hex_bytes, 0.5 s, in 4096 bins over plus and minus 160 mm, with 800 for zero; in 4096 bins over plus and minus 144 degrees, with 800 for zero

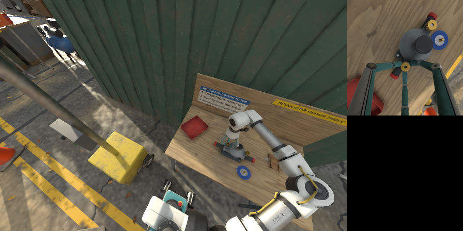R 397 824 322, 16 98 -8, -41 -1 -91, 22, tips 0 -17 198, 15 9 199, -15 8 198. Base. Camera 944, 0 82 58, 100 1 0

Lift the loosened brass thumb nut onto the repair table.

8088047FE8517A84C2F698008247EE7CE7D87DA83A7ED7E5800800800
